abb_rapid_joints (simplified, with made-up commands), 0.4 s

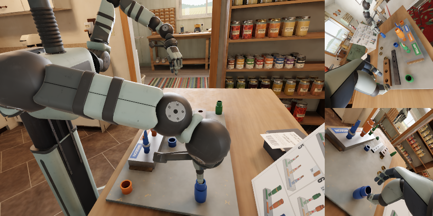R joints 115 33 38 64 22 -61 -114, 579 -230 106, -1 1 -100, 6 100 1, 33, tips 12 16 105, 20 62 105, 6 62 105, -8 34 55. L joints 169 22 -21 115 -26 -37 -65, 433 277 219, 0 1 -100, -57 82 1, 15, tips 13 -20 105, 12 -59 106, 5 -36 62, -8 -34 56. Torso joints 728. Base. Camera 582 -566 460, -23 86 -45, 97 22 -8
T_ROB_R: MoveAbsJ [114.8,32.7,38.3,63.7,21.6,-61.2,-113.8], v10, fine, tool0;
T_ROB_R: g_MoveTo 33.1;
T_ROB_R: Set_thumb [12.3,16.2,104.6];
T_ROB_R: Set_index [20.5,61.5,104.9];
T_ROB_R: Set_middle [5.7,62.2,104.9];
T_ROB_R: Set_ring [-8.5,33.7,55.2];
T_ROB_L: MoveAbsJ [169.4,22.0,-21.3,115.4,-25.6,-37.2,-65.4], v10, fine, tool0;
T_ROB_L: g_MoveTo 15.0;
T_ROB_L: Set_thumb [13.0,-20.3,104.9];
T_ROB_L: Set_index [12.3,-59.4,105.8];
T_ROB_L: Set_middle [5.2,-36.4,62.0];
T_ROB_L: Set_ring [-8.2,-33.9,55.6];
Set_torso [728.1];
Set_base [0.0,0.0,0.0];

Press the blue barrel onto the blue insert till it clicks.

T_ROB_R: MoveAbsJ [110.6,32.3,37.9,62.5,18.9,-59.0,-114.8], v100, fine, tool0;
T_ROB_R: g_MoveTo 33.0;
T_ROB_R: Set_thumb [12.5,16.3,104.6];
T_ROB_R: Set_index [20.4,61.7,105.0];
T_ROB_R: Set_middle [5.7,62.3,105.0];
T_ROB_R: Set_ring [-8.5,34.5,54.7];
T_ROB_L: g_MoveTo 15.1;
T_ROB_L: Set_thumb [13.3,-20.2,104.9];
T_ROB_L: Set_index [12.2,-59.1,105.8];
T_ROB_L: Set_middle [5.1,-36.5,62.3];
T_ROB_L: Set_ring [-8.2,-33.8,55.1];
Set_base [-0.1,0.0,0.0];
